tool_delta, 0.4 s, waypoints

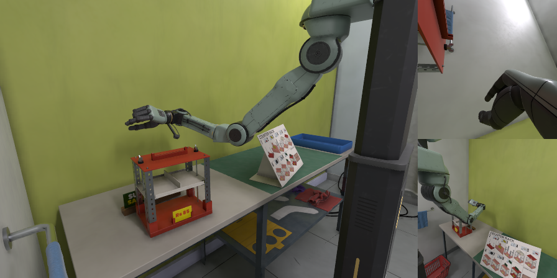R -343 157 930, -92 26 -29, 9 -58 -81, 14, tips 19 33 148, 20 80 150, 8 52 89, -13 48 79. Base. Camera 528, -1 24 97, 100 2 0

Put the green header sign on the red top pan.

R571446525500500500501t500500500i499500500m500500500r500500500 B500500500
